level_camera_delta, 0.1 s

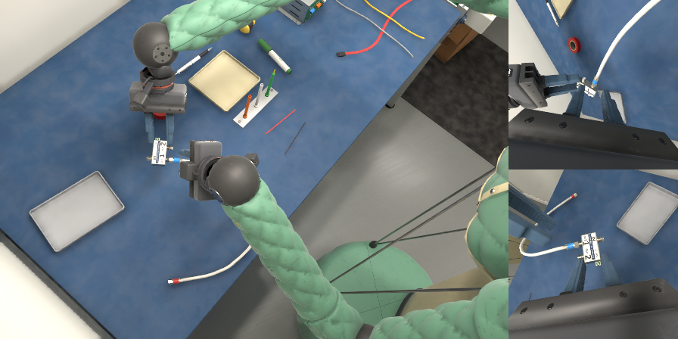R -70 944 490, 5 87 -50, -100 7 3, 29. L -13 915 420, -42 77 49, 4 55 -83, 30. Camera 1112, 13 90 41, 99 -14 0

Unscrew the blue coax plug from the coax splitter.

R500500500500500500471 L498508502502501502500
